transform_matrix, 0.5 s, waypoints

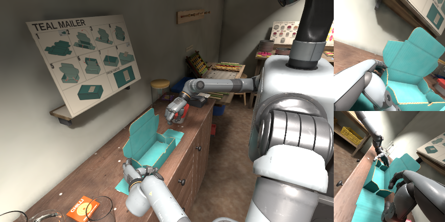R 489 -171 95, 20 20 -96, 31 91 25, 19, tips 17 22 107, 26 71 109, 6 44 75, -13 40 67. L 512 96 38, 3 -91 -42, -100 -1 -3, 96, tips 17 14 120, 30 -112 120, 6 -111 122, -18 -109 120. Base. Camera 155 559 626, 39 -78 -49, -90 -43 -4
right matrix: -0.927 0.315 0.202 0.489 0.353 0.914 0.197 -0.171 -0.123 0.255 -0.959 0.095; gripper: 0.019; thumb: 0.017 0.022 0.107; index: 0.026 0.071 0.109; middle: 0.006 0.044 0.075; ring: -0.013 0.040 0.067
left matrix: -0.025 -0.999 0.027 0.512 -0.419 -0.014 -0.908 0.096 0.908 -0.034 -0.418 0.038; gripper: 0.096; thumb: 0.017 0.014 0.120; index: 0.030 -0.112 0.120; middle: 0.006 -0.111 0.122; ring: -0.018 -0.109 0.120
base: 0.000 0.000 0.000

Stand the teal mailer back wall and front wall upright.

right matrix: -0.893 0.390 0.226 0.466 0.446 0.835 0.323 -0.190 -0.063 0.389 -0.919 0.108; gripper: 0.028; thumb: 0.017 0.016 0.107; index: 0.026 0.077 0.109
left matrix: -0.026 -0.999 0.022 0.511 -0.422 -0.009 -0.907 0.096 0.906 -0.033 -0.421 0.036; gripper: 0.095; thumb: 0.015 -0.001 0.123; index: 0.031 -0.096 0.125; middle: 0.006 -0.102 0.124; ring: -0.020 -0.107 0.120
base: 0.000 0.000 -0.001
